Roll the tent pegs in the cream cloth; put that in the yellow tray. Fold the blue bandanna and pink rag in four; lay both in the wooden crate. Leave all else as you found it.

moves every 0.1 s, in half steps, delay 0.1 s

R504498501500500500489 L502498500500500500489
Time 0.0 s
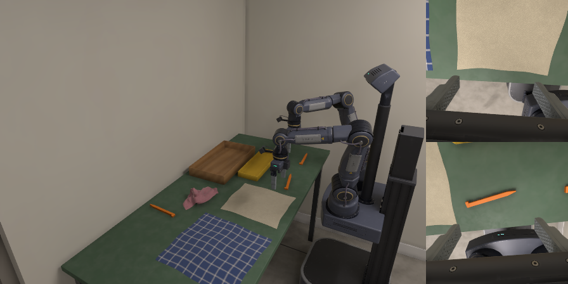C524 R605680622500600500554500584110e678621650 L572690550500600500554500584110e646619525

R507502506500496500500 L506500508500504500500
R513508515500488500479 L510504517500510500479
R523516532500476500500 L519510533500520500500
R533524551500464502489 L528518554500530500486
R543534568500452502500 L537524570500540500500
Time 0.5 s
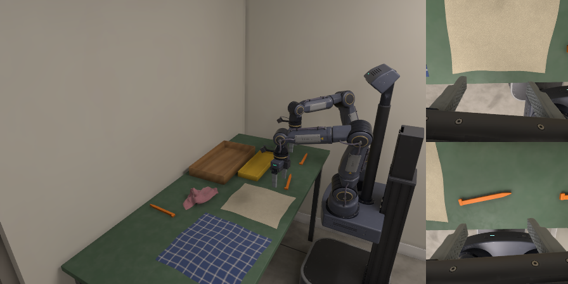C524 R608683627500600500542500591082e681620653 L575692555501600500563500577082e645620525

R551542578500442500490 L540528582500548502490
R554546585500436500500 L545532589500552500500
R554544585500436500489 L545532589502552500489
R554544583502438500500 L543532588502552500500
R554544583502438500490 L543530588500552500490
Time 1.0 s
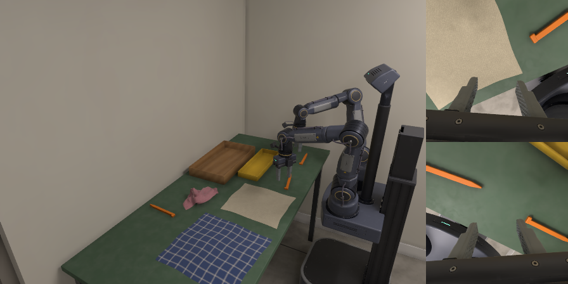C524 R622695650500600500488500599057e696620663 L585701578500600500592500540056e640620525

R556544585500436498500 L545532589500552500500
R555546587500434498491 L545532589502552500492
R555546587500434500500 L544532591502554500500
R554544585502436500500 L543532588500554500500
R548546573502442500500 L537534577500546500500
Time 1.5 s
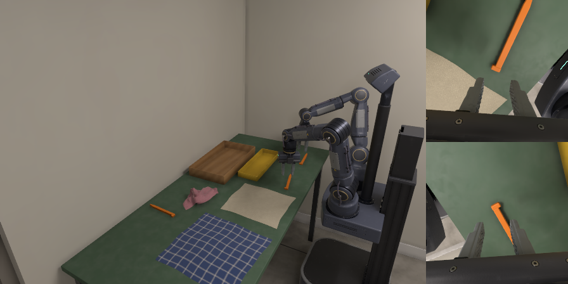C524 R636708674500600499433500575038e708620666 L597710603500600499600500490038e626621535

R542550564500450500500 L532540565502538500500
R530550546500464500500 L524544547502526499500
R518546527502478500500 L514542526500516498500
R509538513502488500500 L506534510
R505526503 L501522502502502500500
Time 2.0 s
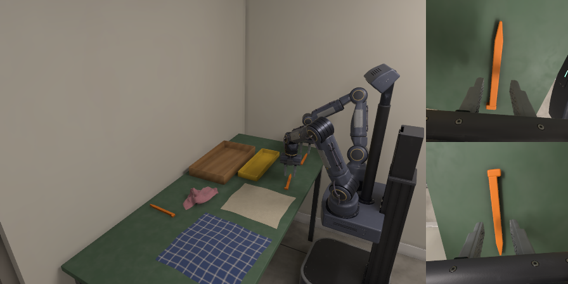C524 R644721687500600500412500547038e709621669 L603721617500600499593499464038e614624549

R502514499 L500512498
hold
L502500499
hold
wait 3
R500496498 L500498498
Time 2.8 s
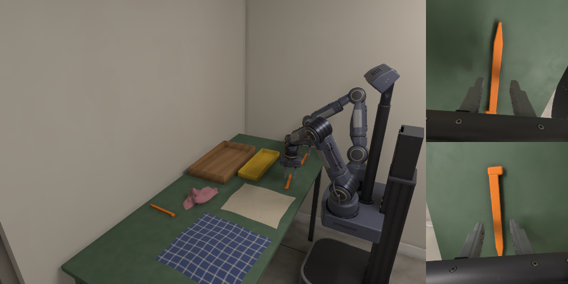C524 R645724687500600500411500546038e708622670 L603724617500600500593500464038e613624551

hold
hold
R502500499
R502506499 L500504498
R502512499 L498512500
R502522499 L496522501
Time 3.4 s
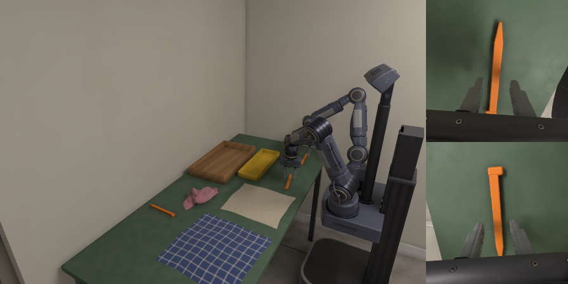C524 R645724687500600500411500546038e708622670 L603724617500600500593500464038e613624551

R502526499 L496528501
R502522499 L498524500
R502514499 L500514498
R502506499 L500506498
hold
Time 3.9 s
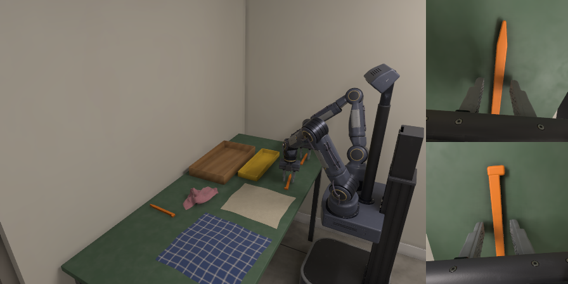C524 R645730687500600500411500546038e705623672 L602730617500600500593500464038e610626554

R500500498
R500498498500500500462 L502498499500500500462
R500498498
hold
hold
hold
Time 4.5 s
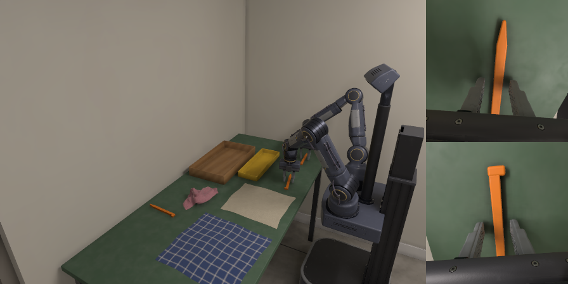C524 R645730687500600500411500546037e705623672 L602730617500600500593500464029e610626554

hold
hold
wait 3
L500498498
R502490499 L500490498
R502480499 L500480498
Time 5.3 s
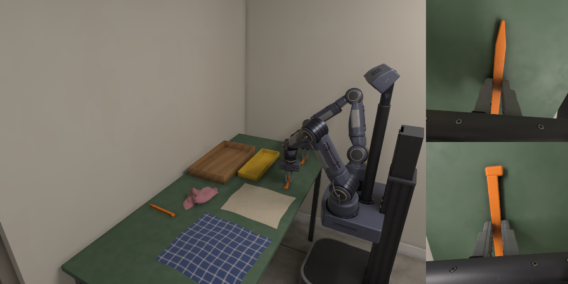C524 R645730687500600500411500546013e705623672 L602730617500600500593500464013e610626554

R500464498 L502466500
R500452498 L502452500
R500446500 L502444499
R500446498 L502444499
R502456499 L500458500
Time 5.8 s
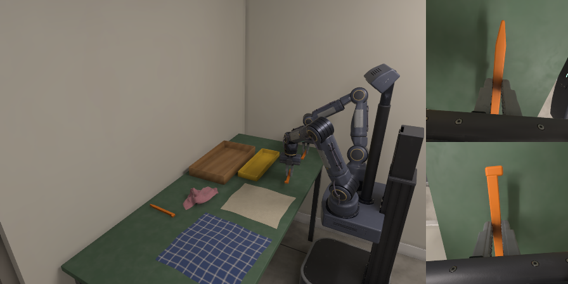C524 R645719687500600500411500546013e710621669 L602719617500600500593500464013e614624549

R502472500 L500474498
R500486500 L500486498
hold
hold
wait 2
R500496498 L500496498
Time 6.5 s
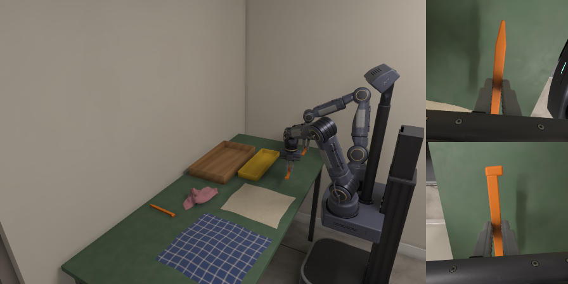C524 R645714687500600500411500546013e713621667 L602714617500600500593500464013e617623547

R500488498e500490500 L500488498e496492499
R502478499e500478500 L502478499e496480501
R502468499e498466500 L502468499e497468503
R502460499e500462500 L502460499e500462502
R500450498e502460499 L500450500e502458499
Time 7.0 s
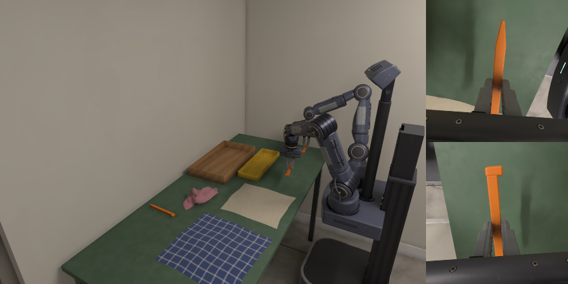C524 R645708687500600500411500546013e713616667 L602708617500600500593500464013e616619547

R500446500e502458499 L500448500e502458499
R500454498e500458500 L502454499e500458500
R502460499e500460502 L502460499e500460502
R502460500e500460500 L500460498e500460500
R500456500e500460500 L500456498e500460500
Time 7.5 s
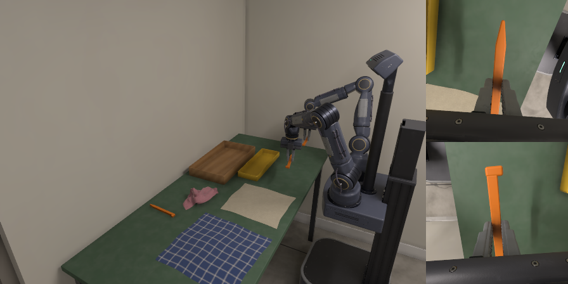C524 R645695687500600500411500546013e713605666 L602695617500600500593500464013e617607546

R500460498e500460500 L500460498e498460501
R502458499e500458500 L502458500e498460501
R500458498e500460500 L502458499e500460502
R500460498e500460502 L500460498e500460502
R502460499e498460501 L500460498e500460502
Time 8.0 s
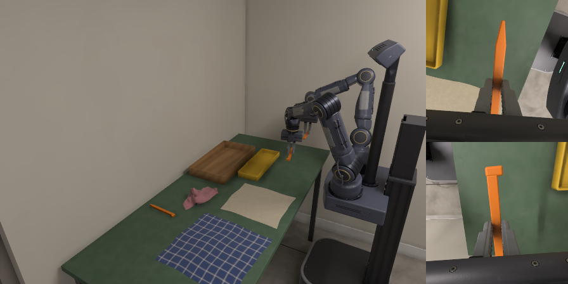C524 R645684687500600500411500546013e713594666 L602684617500600500593500464013e617596546

R502458499e500458500 L502458499e500460502
R500458498e500460500 L502458499e500460502
R500458498e500460500 L502458499e500460500
R500462498e498460501 L500462498e498462501
R502458499e500458500 L500458498e498460501
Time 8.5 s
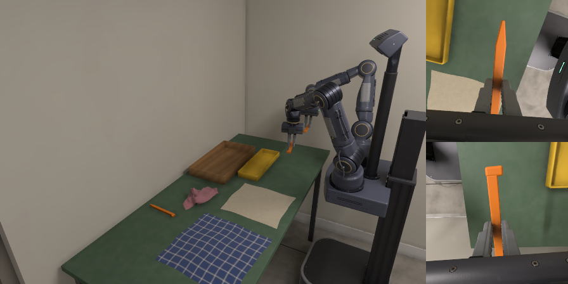C524 R645673687500600500411500546013e713583666 L602673617500600500593500464013e617585546

R502458499e500458500 L500458498e500458502
R502460499e498458501 L502460499e500460502
R500470498e495460503 L502470499e495462505
R500478498e495470503 L500480498e495470505
L500492498
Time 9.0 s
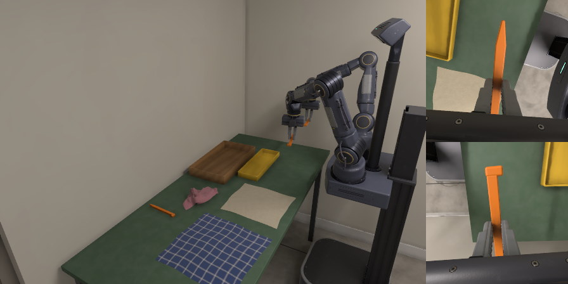C524 R645663687500600500411500546013e713571667 L602663617500600500593500464013e616574547

L502496499
hold
hold
hold
hold
B502504500
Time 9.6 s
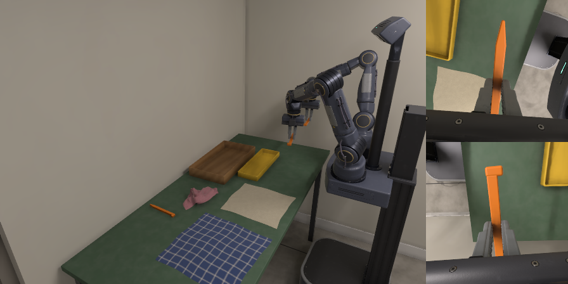C524 R645663687500600500411500546013e713570667 L602663617500600500593500464013e616572547

B505512501
B510521501
B514530502
B518538502
B520543502
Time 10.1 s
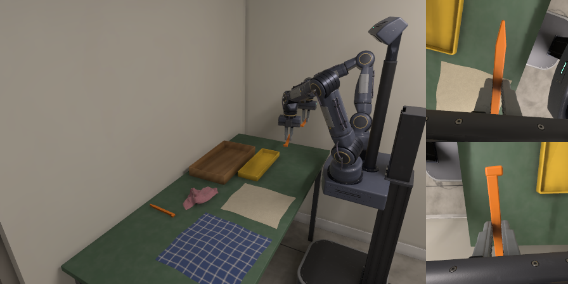C524 R637663682500600500411500546013e704570662 L595663612500600500593500464013e608572541

B523550503
B525554503
B527559503
B528560503
B529563504
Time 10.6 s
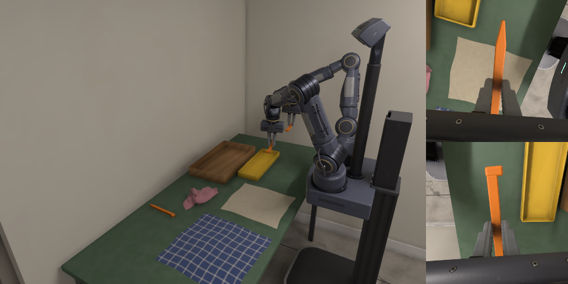C524 R610663665500600500411500545013e678570646 L568663594500600500594500465013e583572524

B528561504
B527559503
B526557503
B524552503
B522546503
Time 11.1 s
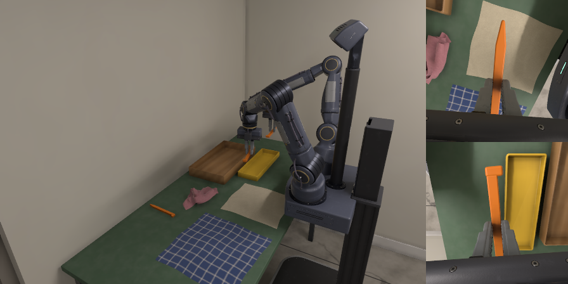C524 R578663644500600500410500544013e647570626 L537663573500600500594500466013e553572503

B518539502
B514532502
B511523501
B507515501
hold
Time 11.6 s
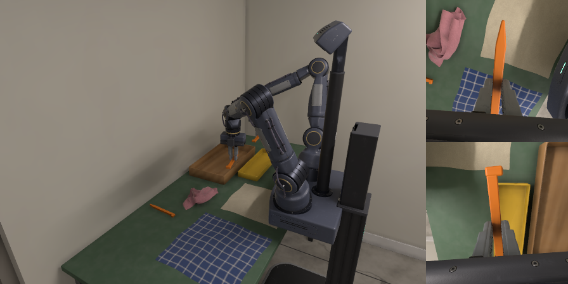C524 R559663631500600500410500543013e628570613 L519663560500600500594500467013e535572490

hold
hold
hold
hold
hold
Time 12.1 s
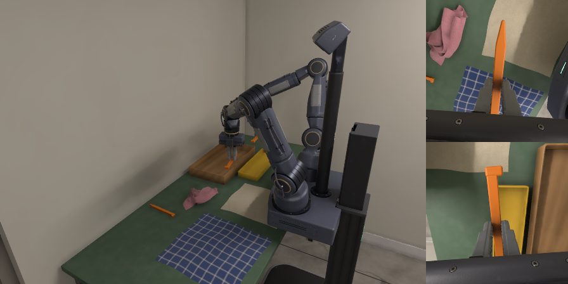C524 R558663630500600500410500543013e626570613 L518663559500600500594500467013e534572489

hold
hold
L503508503
L508522508500502500500
L513540513500506500500
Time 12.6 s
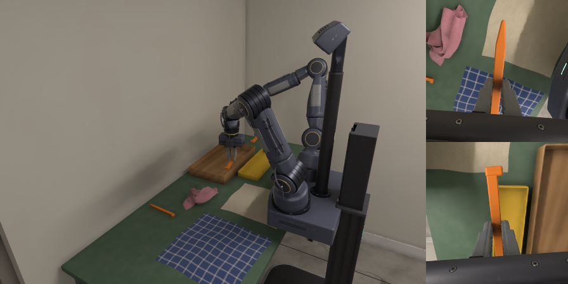C524 R558663630500600500410500543013e626570613 L518664560500600500594500467013e534572490

L518558521500508500500
L522574528500508500500
L526582531502510500500
L527586533502510500500
L529588532500510500500
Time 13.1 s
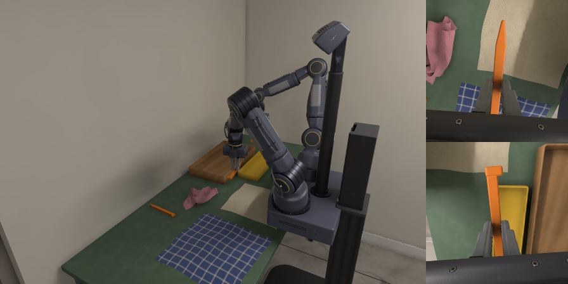C524 R558663630500600500410500543013e626570613 L523683567500600500591500459013e526577502

L527588531500510500500
L525586533502510500500
L525586533502510500500
L527586531502510500500
L523580526501510502500
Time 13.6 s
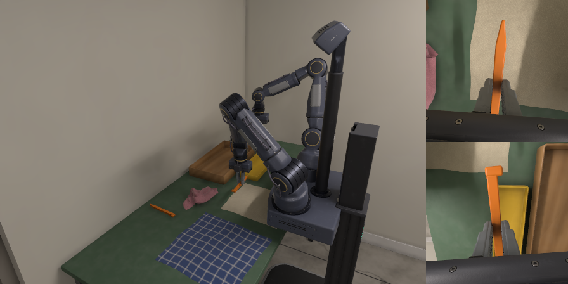C524 R558663630500600500410500543013e626570613 L530708576501600500587499451013e519588525

L516572520500508502500
L511566513500504500500
L507554506
L504542501
L500530498
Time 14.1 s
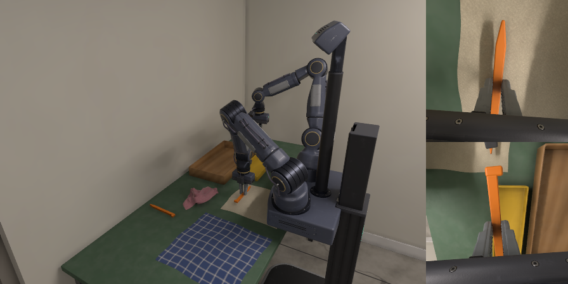C524 R558663630500600500410500543013e626570613 L534727581500600499585500447013e519600542

L500518498
L500510498
hold
hold
hold
L500500498500502500511
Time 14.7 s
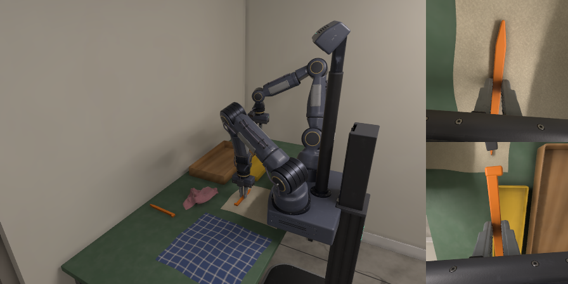C524 R558663630500600500410500543013e626570613 L534730581500600500585500447013e519603546

hold
hold
hold
hold
hold
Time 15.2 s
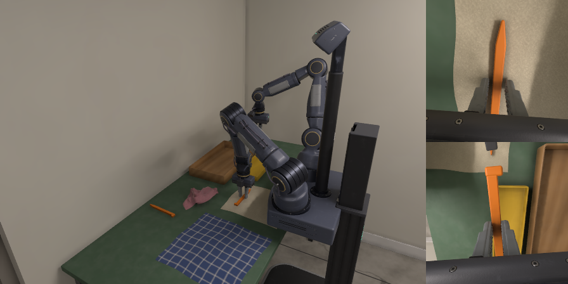C524 R558663630500600500410500543013e626570613 L534730581500600500584500446024e519603546

hold
L500494498
L500484498
L501472496
L499466496
L498468493
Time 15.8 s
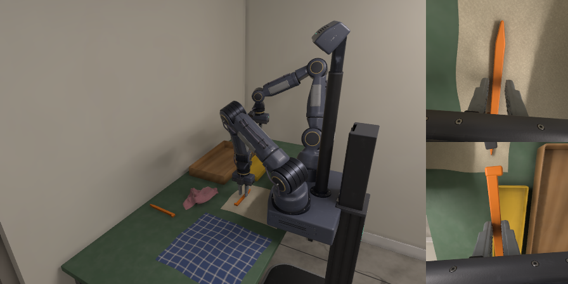C524 R558663630500600500410500543013e626570613 L534726581500600500584500446024e519601544

R499502494 L488468489500496500503
R497510487 L472462481501490502500
R492524473500502500500 L452462478501482502500
R486542456 L429470477503472503500
R481556442500504500500 L409482476503464503500
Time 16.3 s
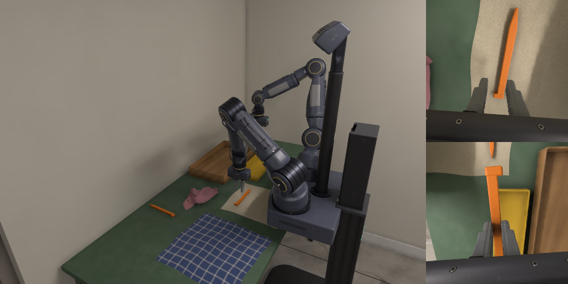C524 R557667627500600500410500544013e625570613 L526717577499600501589501455027e518594534

R478566435500504500500 L399492476503458503500
R477570431500504500500 L396496477505456503504e470508460
R478572429500504502500 L396498479505456505500e471512464
R478572429500504502500 L396500479505456505500
R478572429500506500500 L396500479507456504500
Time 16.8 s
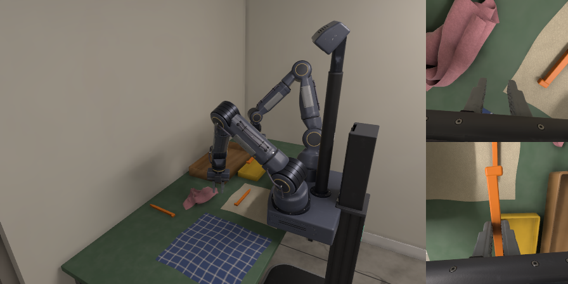C524 R550686609500600500412500547013e608573617 L497715571495600504600506494031e510595522

R478572429 L394498479507456504503
R476572428500504502500 L394498477507454504500
R477570431500504502500 L398500478508456502500
R478572429500504500500 L396500479508456502500
R478572435500504500500 L396498479508456502503
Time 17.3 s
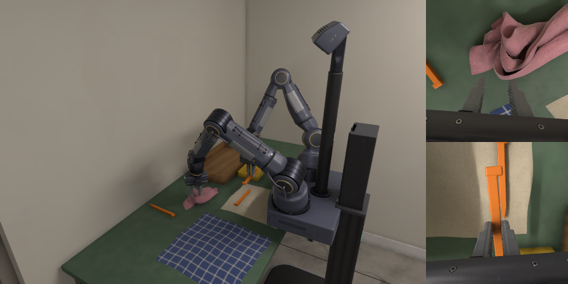C524 R544707589500600500414500551013e582580611 L468716565490599507593506537034e503600515

R482568444500504502500 L398498480510456502500
R487566458500504502500 L396498481510454502500
R492560473 L396498479510456502500
R496548489 L408504482510462502500
R501538496 L421514485508466502500
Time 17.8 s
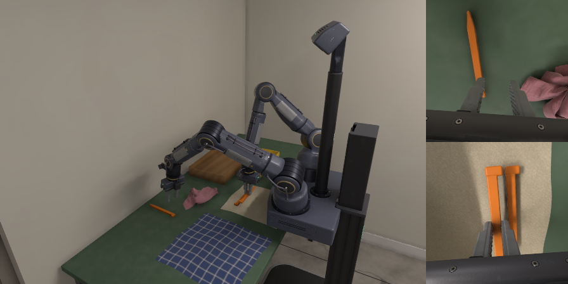C524 R540725577500600500415500553013e561592596 L439716560485598511570503571037e496610512

R502526499 L441524490506474501500
R502514500 L465530494504484501500
R504506501 L484528496501492502500
L496520499
L501512502
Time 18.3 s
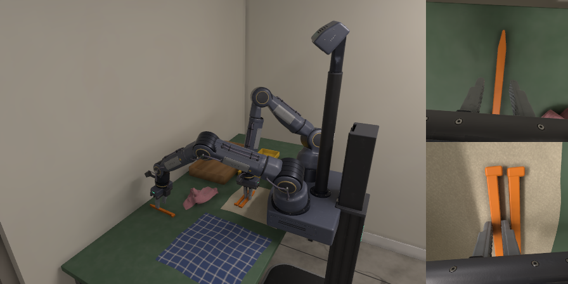C524 R540730577500600500415500553013e556596592 L427723557483598512556500583037e492622513

R502500500
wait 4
L504498501
hold
hold
hold
R502500500500500500511 L504502501
L503510503
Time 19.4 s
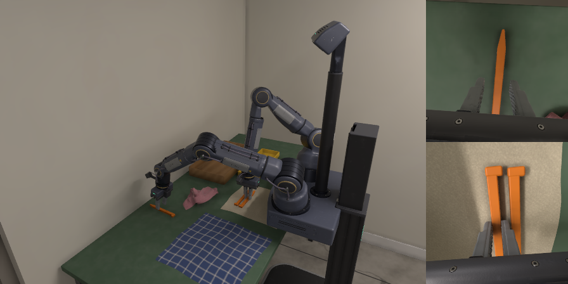C524 R540730577500600500415500553013e556596592 L427724558483598512556500583037e491623513

R502498500 L503520503
R502492500 L504524501
R502478500 L504520501
R504466501 L504512501
R505466505 L502504500
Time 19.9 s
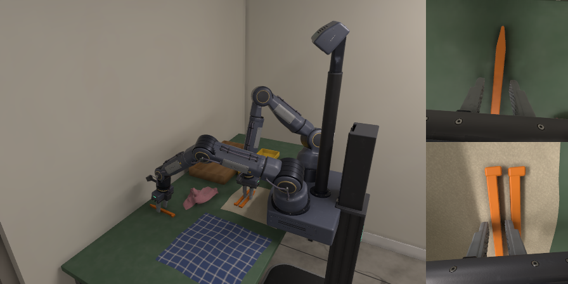C524 R539728577500600500415500553024e557595593 L428730558483598512556500583037e491626514

R508468510500500500505 L502500499500500500463
R519464525
R530456540500500500509
R541458561
R552466576500500500503
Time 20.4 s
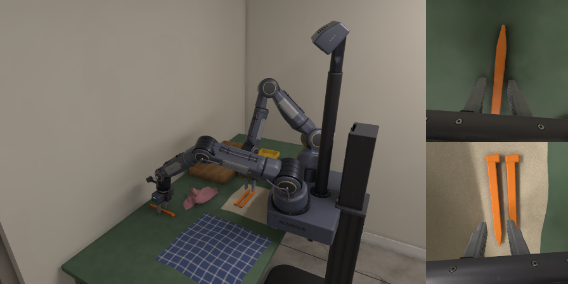C524 R543718582500600500415500553033e567587601 L428731558483598512556500583024e490627514

R557476588 L502490500
R561482591 L502480500
R556488583 L502466500
R548490573 L502452500
R535492552 L502436500
